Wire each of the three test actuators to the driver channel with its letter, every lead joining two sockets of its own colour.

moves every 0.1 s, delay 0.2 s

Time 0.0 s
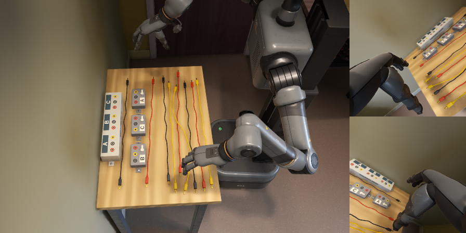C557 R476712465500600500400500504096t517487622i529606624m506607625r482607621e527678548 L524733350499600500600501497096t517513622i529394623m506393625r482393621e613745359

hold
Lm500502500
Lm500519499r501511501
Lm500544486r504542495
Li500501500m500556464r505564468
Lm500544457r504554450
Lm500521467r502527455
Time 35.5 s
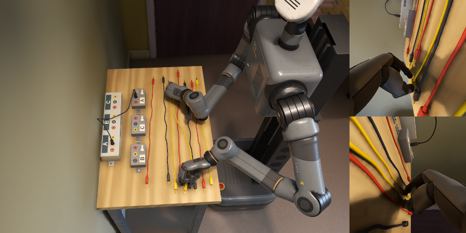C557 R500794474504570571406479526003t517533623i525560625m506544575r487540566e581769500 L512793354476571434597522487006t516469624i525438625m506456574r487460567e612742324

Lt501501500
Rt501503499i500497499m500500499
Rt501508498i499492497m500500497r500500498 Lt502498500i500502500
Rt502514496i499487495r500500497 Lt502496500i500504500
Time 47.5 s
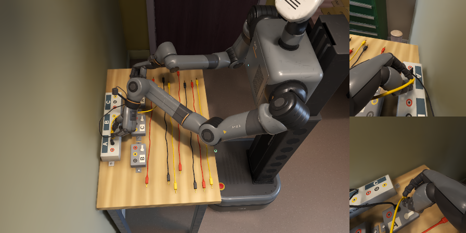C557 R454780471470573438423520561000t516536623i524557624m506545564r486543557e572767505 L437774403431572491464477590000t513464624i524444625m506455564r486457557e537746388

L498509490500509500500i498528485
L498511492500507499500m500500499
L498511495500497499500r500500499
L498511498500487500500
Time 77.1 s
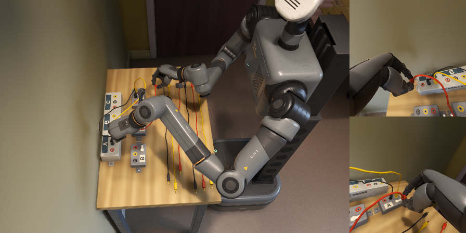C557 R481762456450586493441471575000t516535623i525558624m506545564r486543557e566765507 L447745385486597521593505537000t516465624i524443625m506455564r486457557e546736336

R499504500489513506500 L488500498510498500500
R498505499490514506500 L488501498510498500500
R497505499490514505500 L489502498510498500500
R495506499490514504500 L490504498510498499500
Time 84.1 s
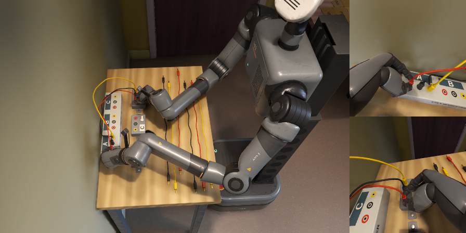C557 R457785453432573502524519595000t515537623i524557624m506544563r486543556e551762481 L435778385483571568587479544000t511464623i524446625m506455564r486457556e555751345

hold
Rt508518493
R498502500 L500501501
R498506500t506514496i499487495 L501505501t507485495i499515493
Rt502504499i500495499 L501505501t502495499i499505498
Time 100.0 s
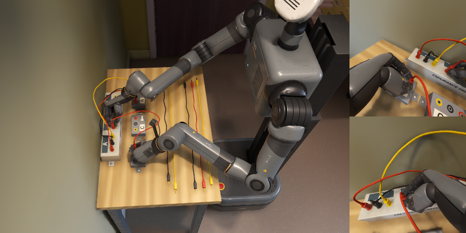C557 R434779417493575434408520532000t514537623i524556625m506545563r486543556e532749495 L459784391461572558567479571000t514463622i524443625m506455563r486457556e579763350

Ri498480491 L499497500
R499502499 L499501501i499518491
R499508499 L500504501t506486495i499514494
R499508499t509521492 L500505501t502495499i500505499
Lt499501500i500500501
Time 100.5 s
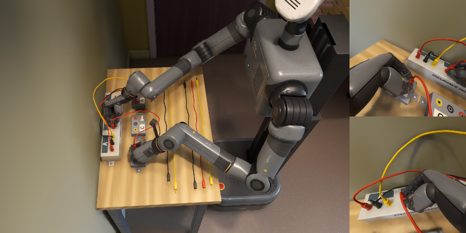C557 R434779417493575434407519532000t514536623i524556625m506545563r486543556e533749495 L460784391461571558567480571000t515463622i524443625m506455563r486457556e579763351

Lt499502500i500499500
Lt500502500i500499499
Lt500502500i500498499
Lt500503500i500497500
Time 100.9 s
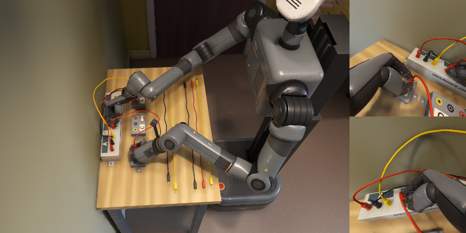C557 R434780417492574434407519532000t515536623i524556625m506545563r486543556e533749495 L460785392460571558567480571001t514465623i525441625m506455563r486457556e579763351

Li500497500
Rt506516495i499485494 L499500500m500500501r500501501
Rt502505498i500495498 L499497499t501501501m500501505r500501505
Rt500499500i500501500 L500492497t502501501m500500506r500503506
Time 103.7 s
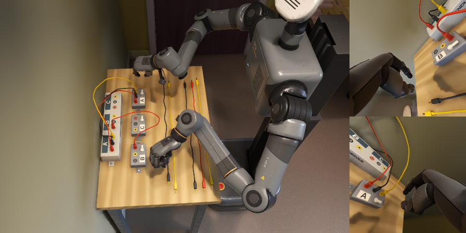C557 R464763474491592537402485515007t516530624i525563625m506544575r487540567e535735529 L487771365495587451593523530006t517469624i525437625m506456575r487460567e570742325

R532531522517497500500 L512523500487505496500
R533532519516498500500 L510521501490504497500
R529530515514498500500 L507517501493502498500
R524527511511498500500 L505512500496501499500
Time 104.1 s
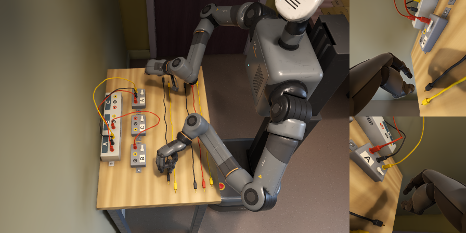C557 R476775486488580559402481506007t516530624i525563625m506544575r487540567e542734537 L492781364495574433596522517006t517469624i525437625m506457575r487460567e570742326

R517521506507499500500 L502506500
R511514502504500500500e501503499 L501502500e498498499
R505507500
hold
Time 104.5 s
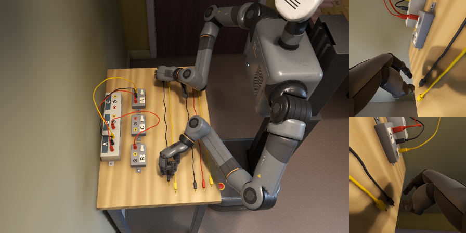C557 R486786491486570570402479501007t516530624i525563625m506544575r487540567e547737539 L494785364495571429596522515006t517469624i525437625m506457575r487460567e570743327

hold
L500500500
R500501500 L500501500
R500506499 L500506500
R501511499 L501512500
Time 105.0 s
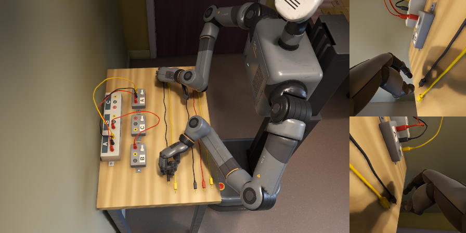C557 R486786491486570570402479501007t516530624i525563625m506544575r487540567e547737539 L494785364495571429596522515006t517469624i525437625m506457575r487460567e569743327

R501514500 L501515500
R501516501 L500515500
R501513500 L500512500
R500509500 L500509500
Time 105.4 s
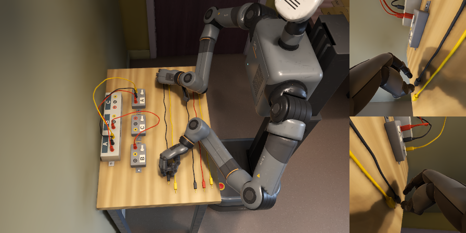C557 R486791491486570570402479501007t516530624i525563625m506544575r487540567e548739538 L494791364495571429596522515006t517469624i525437625m506457575r487460567e570745328

R500504500
Lt501501500
Rt502502501i500496500 Lt502498500i500503500
Rt502504501i500494500 Lt502496500i500505500
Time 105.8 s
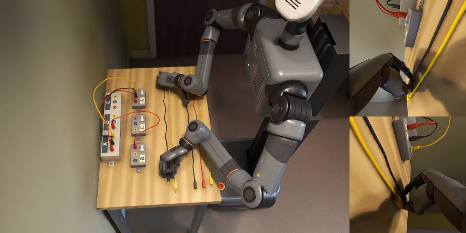C557 R487794491486570570402479501006t515531623i525563625m506544575r487540567e548740537 L494793364495571429596522515005t515468623i525437625m506457575r487460567e570746329

Rt501505500 Li500505500
Rt501507499i499492499 Lt501496500i499507499
Rt501507499i499491499 Lt500496500i499508499
Rt501503499i499494498 Lt500501500i499505499
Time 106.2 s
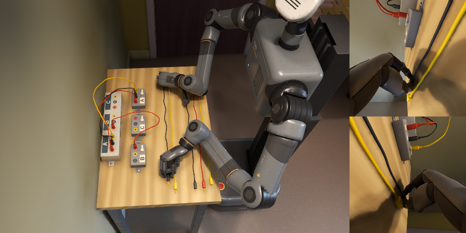C557 R486794490486570570402479501001t516535624i525560626m506544575r487540567e548740537 L494793364495571429596522515001t516465623i525440626m506457575r487460567e570746329

Rt502508498i499489496m500500498r500500498 Lt501496498i499508497r500500499
Rt503513495i499484493m500500497r500500497 Lt502490497i499513495m500500497r500500497
Rt503515495i499482493 Lt502485495i499516493
Rm500500497r500500497 Lm500500497r500500497
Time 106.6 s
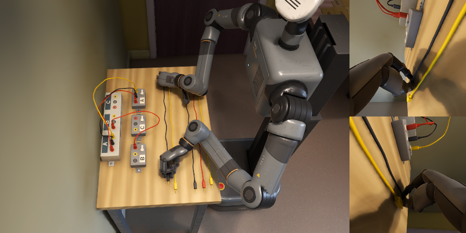C557 R486794490485570570402479501000t516536624i525559626m506544574r487540566e548740537 L494793364494571429596523515000t516465623i525441626m506457575r487460566e570746329

Rm500500497r500500497 Li499516494m500500497r500500497
Rm500500497 Lm500500497r500500497
Rm500500497r500500497 Lm500500497r500500497
R501501501t504514495i499482492m500500497 L501502500t505487496m500500497r500500497
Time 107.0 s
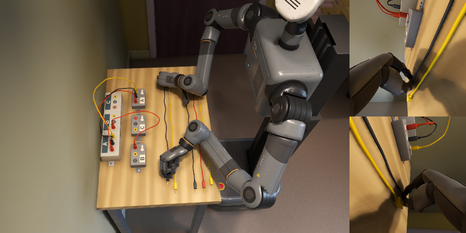C557 R486794490485570570402479501000t515537623i524558626m506544570r487540561e548740537 L494793364494571429596523515000t515463623i524442625m506456570r487460562e570746329

R501496499498500499500 L501497500502500500500i499517493m500500497
R500489496496500499500t504515495i498481492m500500497r500501498 L501489500504499500500m500500497r500499497
R498478491493501500500t505514496i499485494m500500497r500501498 L499477501507499502500t504488496i499514494m500500497
R497469485489501500500t504509498i499490497r500501498e495493502 L498469502511499503500t504492498i499509497e503489489
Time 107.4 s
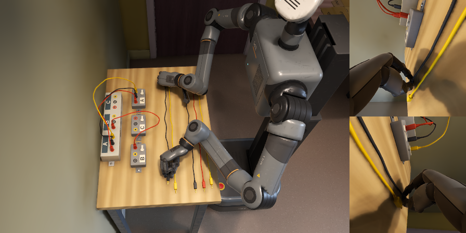C557 R486793490486571569402479501000t514536623i524557625m506544567r487540559e548740537 L494792364494572431596522515000t515464623i524443625m506456567r487460559e571745328

R495462479486501500500t505508498i500492497m500501498r500501499e492493500 L497463504514499504500t504494498i499507497m500499498r500499499e504487488
R492459474485501500500r500501499e491496496 L495459504515498505500m500499499e505489489
R490460472484501500500e489500491 L493459504516498505500r500499500e504491492
R487461471484501500500m500500501e487502488 L492461504517498505500e503493494
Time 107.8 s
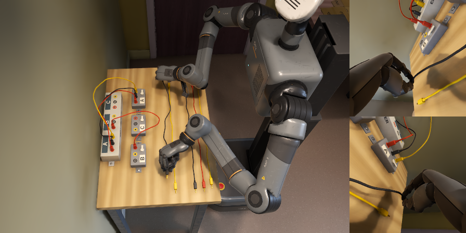C557 R484777480487584553402481507000t515535624i524557625m506545564r487542557e546737538 L493776366491584447594525522000t516465623i524443625m506456564r487458557e573740323

R483464471484501500500e484503484 L490464504516497505500e501496497
R480467470484502500500e482503481 L487467505516497505500e499499500
R476470470483502500500e481502479 L485470505517496505500e497502502
R473472470483502500500t503510497i499490497 L484472504517496505500
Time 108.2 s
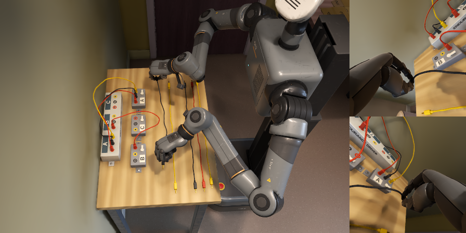C557 R477761466489595531402484514000t516535624i524557625m506545564r487542557e539738531 L488760369485594469591525532000t516465623i524443625m506455564r486458557e573738321

R472475471484502500500t503512496i499489496m500500499 L483475504516496505500
R472478471484502500500t503510497i499490497r500501500 L483478504516496504500
R471483470483502500500t503511497i499488496 L482483504516495504500
R470488470483502500500t503513496i499487495 L482488504516495504500
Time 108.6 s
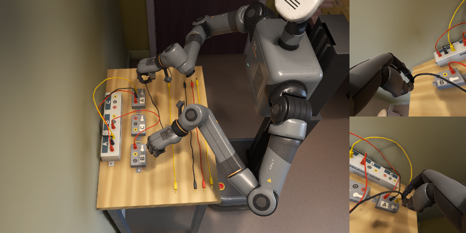C557 R465750452491599506403490520000t516536624i524557625m506545564r486542557e531738520 L481749372479598493587522544000t516465623i524443625m506455564r486458557e571741324

R469493470483502500500t504514495i499485494 L482494505517494504500
R468497470483503500500t504516495i499484494 L481498504517494503500
R468500472484503500500t505518494i499483493e491498479 L481500504516494503500
R469502473484503500500e492498481 L482502504516494503500
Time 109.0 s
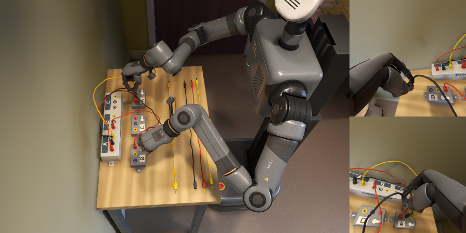C557 R452747437492598481403497526000t515536623i524557625m506545563r486543557e526739508 L472746374474595516582514556000t516465623i524443625m506455564r486458557e569746329

R472505478483503500500e496501484 L484506503516494502500
R474508485483503499500t505517495 L485511502516494501500
R479512492484504499500 L488517500516493501500
R484516497484504499500 L492523499516493501500e514513509
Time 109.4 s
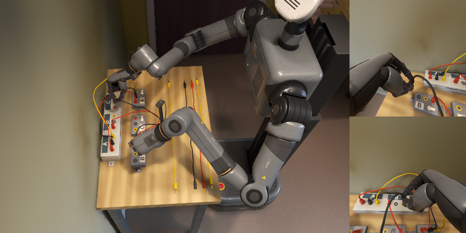C557 R439748426493590458405507530000t515536623i524557625m506545563r486543557e524738501 L464748376468588536576501565000t516465623i524443625m506455564r486458557e568750335

R489520501484503499500 L495528499516493501500e518513509
R493524502485503499500t506515495i499484494 L497532499515494501500
R496529502488503499500t506513495i499486494 L498535499511495501500
R498533501492502499500t505509497i499490496r500500499 L499538499508496500500
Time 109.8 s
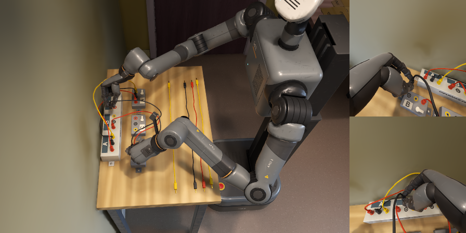C557 R434756425493578438407517531000t514536624i524557626m506545563r486543557e528744500 L461760376463576553570485570000t516465623i524443625m506455564r486458557e576756340

R499533500496501500500t505508498i499491497 L500536500505498500500
R500529500498500500500r500499500 L501531500502499500500
R501522501499500500500 L501522500
R501513501 L500512500
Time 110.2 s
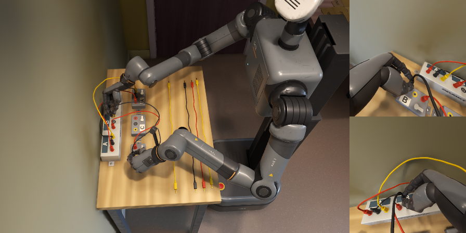C557 R433770425493573432407521531000t516535624i524557626m506545563r486543556e533749500 L461775376461572558567479571000t516465623i524443625m506455564r486458557e582760344

L500505500
R500501500
hold
hold
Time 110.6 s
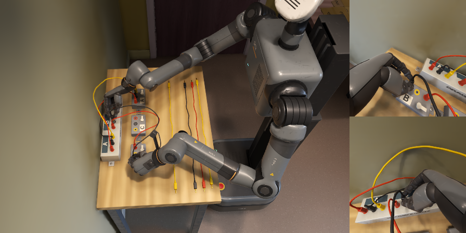C557 R433774425493573432407520531000t516535624i524557626m506545563r487542557e534750499 L461778376461572557567480571000t516465623i524443625m506455564r486458557e583761345

hold
hold
hold
hold
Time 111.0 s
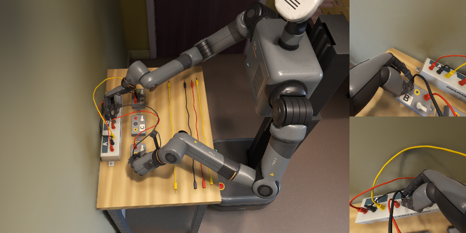C557 R433774425493573432407520531000t516535624i524557626m506545563r487542557e534750499 L461778376461572557567480571000t516465623i524443625m506455564r486458557e583761345

R500501500 L500502500
R500503500499500500500t502510497m500500501 L500504501t502492498i500506498m500500501
R500504499 L500505501499500499500
R500504500 L500504500
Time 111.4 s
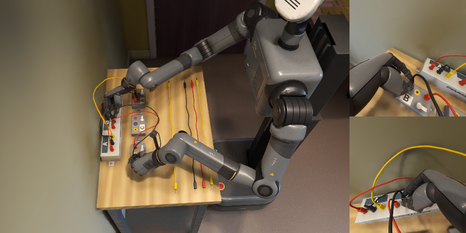C557 R433774425493572431407521531000t516535624i524557626m506545564r487542557e535751499 L460779376461572557567480571000t516465623i524443625m506455564r486458557e583761345

R500504500 L500504500500500500500
R501504500 L501504500e502499497
R501503500 L501502500
hold
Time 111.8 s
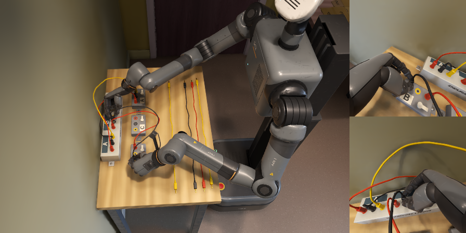C557 R433776425493572431407521531000t516536624i524557626m506545564r487542557e535751499 L461781376461572557567480571000t516464623i524442625m506455565r486458557e583761345

hold
hold
hold
R499503500500496500500t503511497i499489496r500500501 L499503500500504500500t502491497i499509497
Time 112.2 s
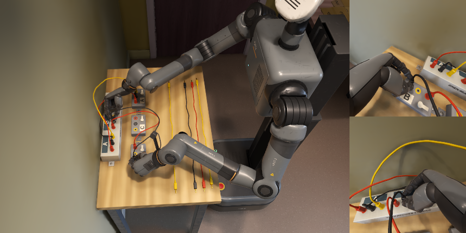C557 R434776425493572431407521531000t516536624i524557626m506545564r487542557e535751499 L461781376461572557567480571000t516464623i524442625m506455565r486458557e583761344

R498505500500492500500t504515495i499485494 L498506499500508500500t503487496i499513496
R497507499500491500500r500501500 L497508499500509500500t503483495i499516494
R496510498500493500500t504516495i499485494m500500499 L497511500500507499500t503481493i498519492m500500499
R498511499500503500500t504518493i498482492e501501499 L499513501500498499500t504478491i498521490
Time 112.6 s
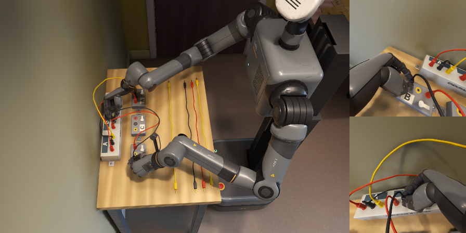C557 R433777425499572431405520522000t516536624i524557626m506545564r487542557e534749500 L460782376466572560573480565000t516464623i524443625m506455565r486458557e582759342

R500512499501513499500t504522492i498480491 L500512501500487499500t505475489i498524488
R501512498501518499500t504525490i498477489 L501513502500482499500t505473488i498526487
R500510498500517499500t506528489i498475488 L501512502500484499500t506472487i498527485r500499499
R498509499500504499500t507530487i498473486 L499512501500497498500t505473488i498528484
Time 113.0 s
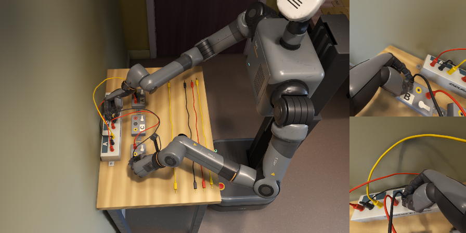C557 R434779425490572431409520535000t515536624i524556625m506545563r486543557e536752498 L460783376457571556564481574000t515463623i524443625m506455564r486458557e583762347

R496509499501491499500t508531486i498472485 L496512499499509498500i498528485
R495508499501491499500t508530486i498471484 L496512498499509498500
L497511499
hold
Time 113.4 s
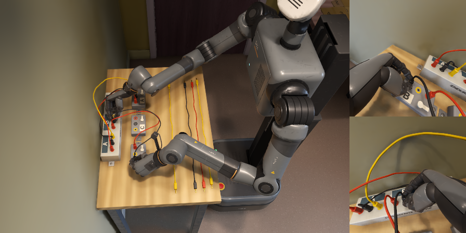C557 R433779425492572431407520532000t514536623i524555625m506545563r486543557e535751498 L460784376459572557567481572000t511463622i524445624m506455564r486457556e583762347

Lt511474488
hold
L498510500500501498500
R498504499t508530487i498473485 L498510499500504498500
R500500500 L497510499500507499500
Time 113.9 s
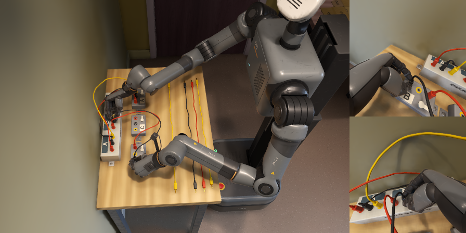C557 R433779425492572431407520532000t514536623i524555625m506545563r486543557e535751498 L460784376460572557568481571000t512463622i524445624m506455564r486457556e583762346

L497510499500509499500t511474489i498525487
L498509499500510499500
L498508499500510499500
L498508500499509499500
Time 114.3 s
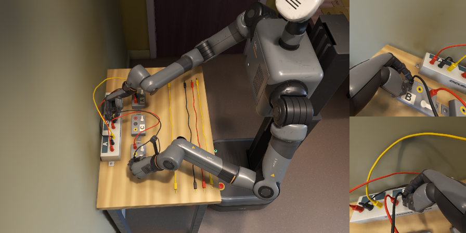C557 R434779425493572431408521532000t514537623i524556625m506545563r486543557e535751499 L460785376467572561575480564000t512464622i524446624m506455564r486457556e583760343

L498508500499509499500e493491487
L498508500500509499500e493490488
L498508501500506499500
Rt510528487
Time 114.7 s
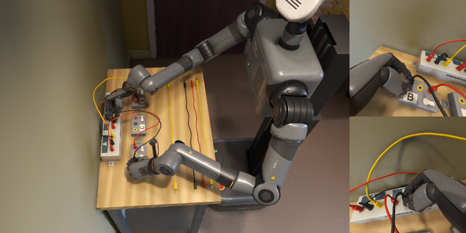C557 R434779425492572431408521532000t514537623i524556625m506545563r486543557e535752499 L459785376476572565583481553000t513465623i524446624m506455564r486457556e580756337

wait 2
Rt508522491i498478489r500500499 Lt511471488i498523488
R498501500t508514496i499485494m500500499
R497501499500499500500 L500508501
R497502499i499485494
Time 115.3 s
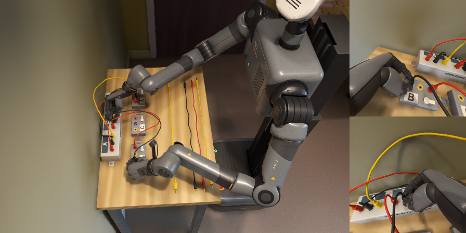C557 R434779425492572431408521532000t514537623i524557625m506545563r486543557e536751499 L459785376478572566585481550000t513465623i524446624m506455564r486457556e580754335

Rt507517494i498484493 L499508501
Rt507520492i498482492m500500501
Rt507523491i498479490
Rt507520493i498481492 Lt511472488i499522489
R497501499i498480491 L500504502t511474489i499520490
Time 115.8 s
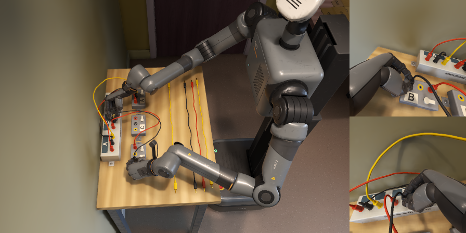C557 R434779425493572431407521531000t515536623i524556625m506545563r486543556e535751499 L459785376478572566585481550000t514465623i524446624m506455564r486457556e580754335

R497500499t508522492i498479491 L500500502t510475490i498519491
R498498499t508523491i498479490 L499498501t510477491i498518491
R498496499t508524491i498479490 L499496501
Rt508523491 Lt510478492i498517492
hold
